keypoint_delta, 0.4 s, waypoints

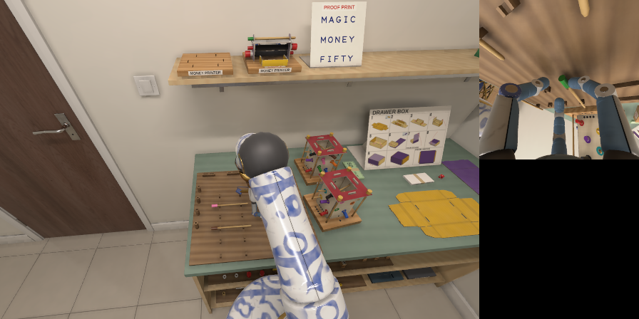R 117 724 461, 38 89 -24, 75 -15 64, 36, tips 0 -26 147, 22 13 146, -23 14 146. Base. Head -2 43. Camera 1562, 0 68 73, 100 0 0

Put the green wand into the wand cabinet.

R500510500499500500499500500t500501500i500500501m501499500 B500500500 E500500
